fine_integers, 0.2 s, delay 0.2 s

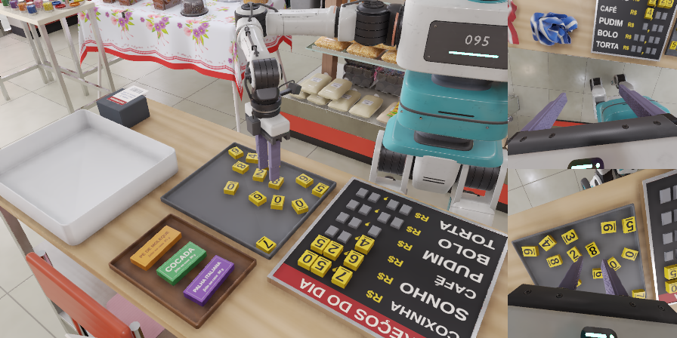R 379 -409 914, 0 1 -100, 65 76 1, 44. L 266 158 1159, 0 0 -100, 0 -100 0, 128. Base. Camera 1171 -112 1573, -73 -31 -61, -36 93 -5
37944,-40875,91437,-10870,-29468,-140,4433,26638,15766,115872,31391,12,-21,12800,0,0,0

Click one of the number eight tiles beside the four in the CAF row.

33607,-49494,90673,-5141,-30983,-39,4433,26633,15769,115868,31403,12,-8,12800,-3,-3,2
